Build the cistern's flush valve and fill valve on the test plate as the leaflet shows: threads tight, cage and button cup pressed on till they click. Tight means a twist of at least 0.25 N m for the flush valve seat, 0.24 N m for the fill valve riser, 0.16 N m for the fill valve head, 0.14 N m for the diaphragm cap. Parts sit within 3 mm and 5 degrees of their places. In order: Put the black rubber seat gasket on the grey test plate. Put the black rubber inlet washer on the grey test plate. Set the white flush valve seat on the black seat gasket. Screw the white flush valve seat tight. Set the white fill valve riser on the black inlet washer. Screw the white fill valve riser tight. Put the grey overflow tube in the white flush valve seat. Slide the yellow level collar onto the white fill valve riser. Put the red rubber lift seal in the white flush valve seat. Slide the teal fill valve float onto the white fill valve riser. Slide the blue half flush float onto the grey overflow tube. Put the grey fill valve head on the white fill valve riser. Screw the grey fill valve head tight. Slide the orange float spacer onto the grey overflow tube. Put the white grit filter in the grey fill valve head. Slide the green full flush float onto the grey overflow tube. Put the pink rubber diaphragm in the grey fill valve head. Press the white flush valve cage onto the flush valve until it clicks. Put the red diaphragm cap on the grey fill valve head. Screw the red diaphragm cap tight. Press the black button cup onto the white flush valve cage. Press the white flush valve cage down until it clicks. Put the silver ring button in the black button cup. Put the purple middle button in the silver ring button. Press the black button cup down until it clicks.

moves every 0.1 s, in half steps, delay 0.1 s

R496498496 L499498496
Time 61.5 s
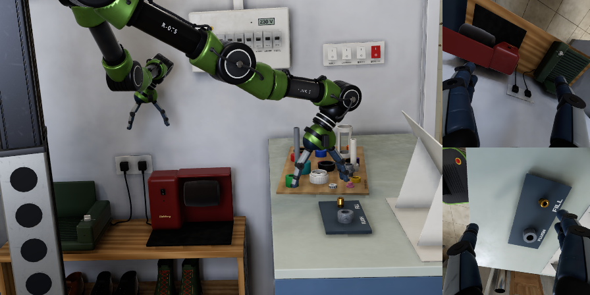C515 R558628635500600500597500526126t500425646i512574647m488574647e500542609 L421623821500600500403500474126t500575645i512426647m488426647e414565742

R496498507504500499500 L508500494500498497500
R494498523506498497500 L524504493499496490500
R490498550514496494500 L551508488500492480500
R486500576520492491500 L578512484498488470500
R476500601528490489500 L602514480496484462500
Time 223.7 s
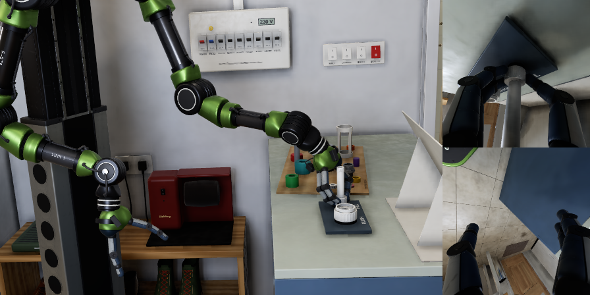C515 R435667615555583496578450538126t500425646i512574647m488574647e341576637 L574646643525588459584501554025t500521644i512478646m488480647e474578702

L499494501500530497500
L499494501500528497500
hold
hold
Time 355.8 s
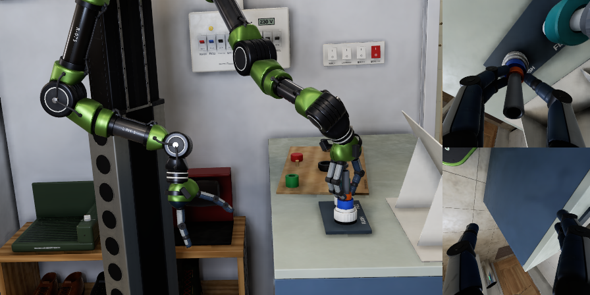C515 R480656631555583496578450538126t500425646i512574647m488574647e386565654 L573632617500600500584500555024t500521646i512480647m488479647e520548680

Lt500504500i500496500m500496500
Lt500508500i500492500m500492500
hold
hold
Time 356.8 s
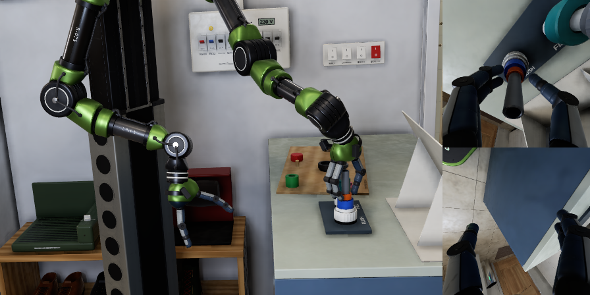C515 R480656631555583496578450538126t500425646i512574647m488574647e386565654 L573631617500600500584500555042t500530646i512471647m488471647e520548680

L499434504
L499412504500498500500
L500404511
L500408523
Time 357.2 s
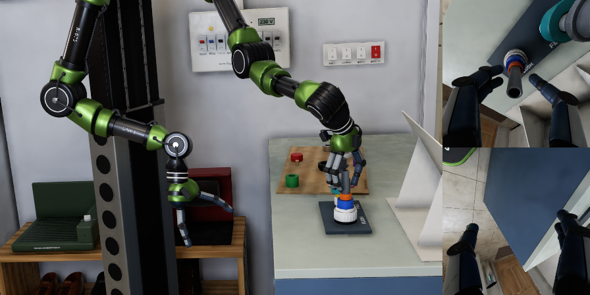C515 R480656631555583496578450538126t500425646i512574647m488574647e386565654 L573622617500600500584500555042t500530646i512471647m488471647e518551683

L503420554500496500500
L505432586
L508450617501494501500
L509470639501494501500
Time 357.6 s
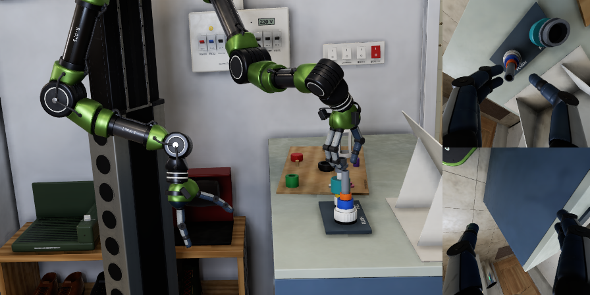C515 R480656631555583496578450537126t500425646i512574647m488574647e386565654 L573609625500600499583500556042t500530646i512471647m488471647e515558692

L510492648501494501500
L511512651500494500500
L510528648500494500500
L510542646500494500500
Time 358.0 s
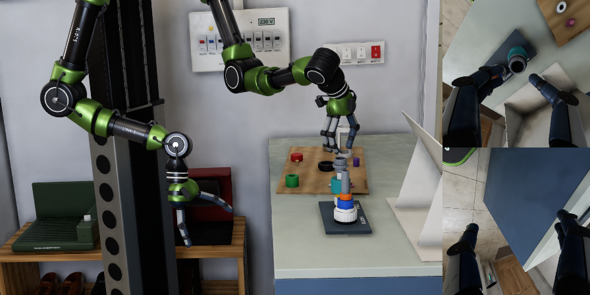C515 R480656631555583496578450538126t500425646i512574647m488574647e386565654 L575608647500600499581501559042t500530646i512471647m488471647e511567709

L510554640503494500500
L509566636503494500500
L509578627501494499500
L506588619
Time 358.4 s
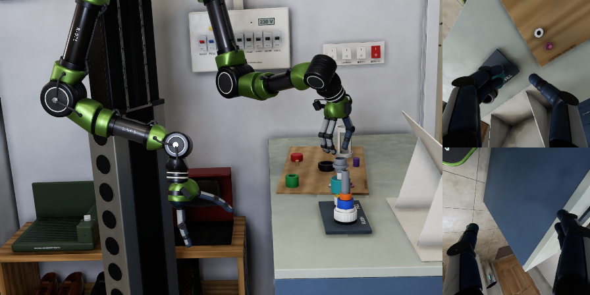C515 R480656631555583496578450538126t500425646i512574647m488574647e386565654 L577617669500600500579501562042t500530646i512471647m488471647e504571722

L505590600
L503588582500498500500
L502576555
L500562531
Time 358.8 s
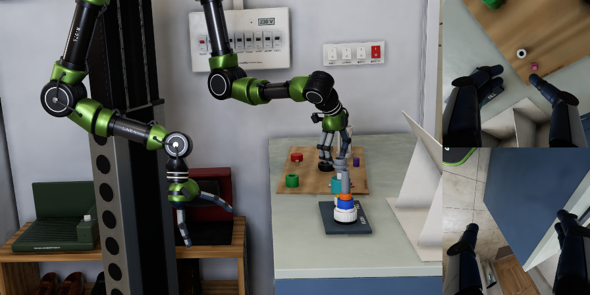C515 R480656631555583496578450538126t500425646i512574647m488574647e386565654 L578631684500600499578501563042t500530646i512471647m488471647e499573730

L499540513
hold
hold
hold
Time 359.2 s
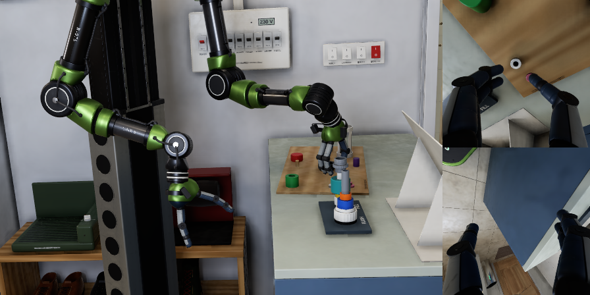C515 R480656631555583496578450538126t500425646i512574647m488574647e386565654 L578637686500600500578501563042t500530646i512471647m488471647e498573730

hold
hold
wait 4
L496510501t500497500i500502500m500502500
L496524504499500501500t500489497i500508498m500508498
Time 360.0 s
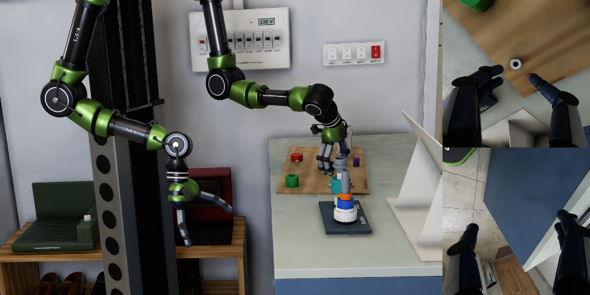C515 R480656631555583496578450538126t500425646i512574647m488574647e386565654 L578638686500600500578500563040t500529646i512471647m488471647e498573730

L494540506t500495499i500504499m500504499
L494550506t500501500i500501500m500501500
L496550504
L497544503i500498501m500498501
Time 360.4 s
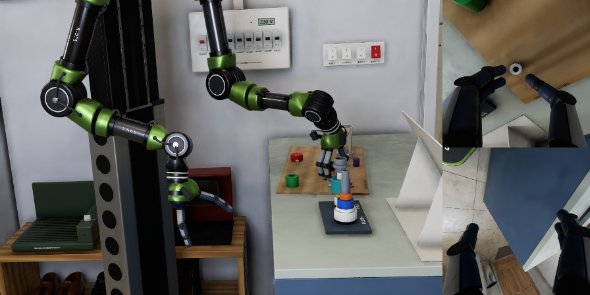C515 R480656631555583496578450538126t500425646i512574647m488574647e386565654 L578645687499600499578501563034t500526645i512475646m488474646e499573730

L499530501
hold
hold
hold
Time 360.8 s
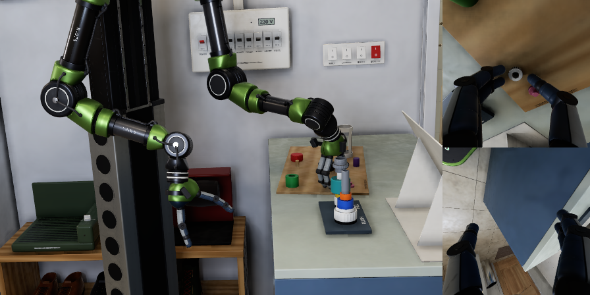C515 R480656631555583496578450538126t500425646i512574647m488574647e386565654 L578648687499600499578501563037t500528645i512474646m488474647e499573729

hold
Lt500497500i500504500m500504500
Lt500496500i500505500m500505500
Lt500496500m500505500
Lt500496500i500505500m500505500
Lt500496500i500505500m500505500
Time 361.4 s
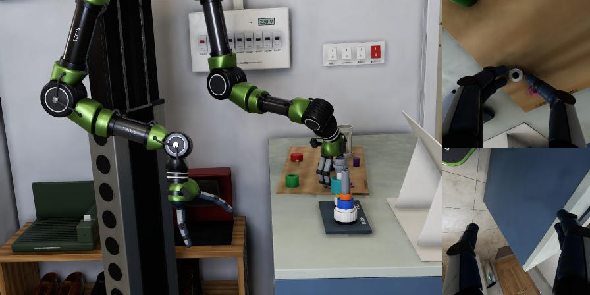C515 R480656631555583496578450538126t500425646i512574647m488574647e386565654 L578648687499600499578501563027t500523645i512479646m488479647e499573729

Lt500496500m500505500
Lt500496500i500505500m500505500
Lt500496500i500505500m500505500
Lt500496500i500505500m500505500
